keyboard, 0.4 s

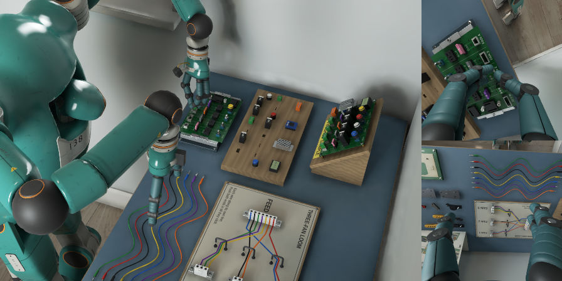R -48 1096 1016, 0 100 0, 24 0 97, 126, tips 0 -75 146, 12 74 147, -12 74 147. L 14 1299 1567, -3 98 -20, -64 13 76, 3, tips 0 12 145, 12 -5 145, -12 -12 147. Base. Camera 1357, 3 68 73, 100 -5 0

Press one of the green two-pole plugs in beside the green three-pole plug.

L> f3 w1 l1 x3
